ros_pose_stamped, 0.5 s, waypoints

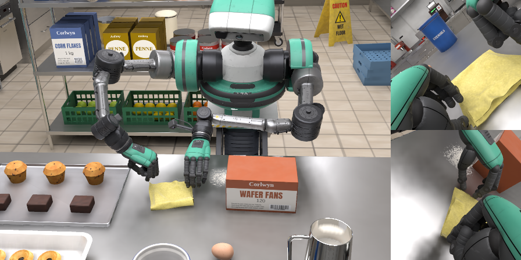R 508 -296 38, 0 -1 -100, -10 100 -1, 0, tips 21 44 80, 18 48 125, 6 44 74, -10 40 66, -23 38 60. L 502 -158 22, 40 -5 -92, -91 9 -40, 20, tips 15 -29 124, 21 -64 126, 4 -65 126, -13 -64 122, -27 -67 109. Camera 1702 -12 872, -87 -9 -48, -8 100 -4
right_pose: {position: {x: 0.5078, y: -0.2956, z: 0.0381}, orientation: {x: 0.048, y: -0.999, z: 0.005, w: 0.003}}
right_gripper: {position: 0.0000}
right_thumb: {thumb_x: 0.0213, thumb_y: 0.0441, thumb_z: 0.0802}
right_index: {index_x: 0.0175, index_y: 0.0482, index_z: 0.1247}
right_middle: {middle_x: 0.0061, middle_y: 0.0439, middle_z: 0.0745}
right_ring: {ring_x: -0.0102, ring_y: 0.0404, ring_z: 0.0664}
right_little: {little_x: -0.0226, little_y: 0.0384, little_z: 0.0602}
left_pose: {position: {x: 0.5019, y: -0.1582, z: 0.0223}, orientation: {x: -0.657, y: 0.726, z: -0.154, w: 0.135}}
left_gripper: {position: 0.0202}
left_thumb: {thumb_x: 0.0150, thumb_y: -0.0292, thumb_z: 0.1242}
left_index: {index_x: 0.0208, index_y: -0.0643, index_z: 0.1257}
left_middle: {middle_x: 0.0039, middle_y: -0.0646, middle_z: 0.1256}
left_ring: {ring_x: -0.0128, ring_y: -0.0644, ring_z: 0.1219}
left_little: {little_x: -0.0272, little_y: -0.0671, little_z: 0.1091}

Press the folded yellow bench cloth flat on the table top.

right_pose: {position: {x: 0.5041, y: -0.2887, z: 0.0222}, orientation: {x: 0.047, y: -0.999, z: 0.004, w: 0.003}}
right_gripper: {position: 0.0004}
right_thumb: {thumb_x: 0.0212, thumb_y: 0.0442, thumb_z: 0.0798}
right_index: {index_x: 0.0174, index_y: 0.0486, index_z: 0.1241}
right_middle: {middle_x: 0.0065, middle_y: 0.0439, middle_z: 0.0748}
right_ring: {ring_x: -0.0101, ring_y: 0.0401, ring_z: 0.0668}
right_little: {little_x: -0.0226, little_y: 0.0384, little_z: 0.0601}
left_pose: {position: {x: 0.5021, y: -0.1583, z: 0.0220}, orientation: {x: -0.657, y: 0.726, z: -0.154, w: 0.135}}
left_gripper: {position: 0.0209}
left_thumb: {thumb_x: 0.0149, thumb_y: -0.0289, thumb_z: 0.1246}
left_index: {index_x: 0.0207, index_y: -0.0647, index_z: 0.1260}
left_middle: {middle_x: 0.0039, middle_y: -0.0647, middle_z: 0.1257}
left_little: {little_x: -0.0280, little_y: -0.0671, little_z: 0.1093}
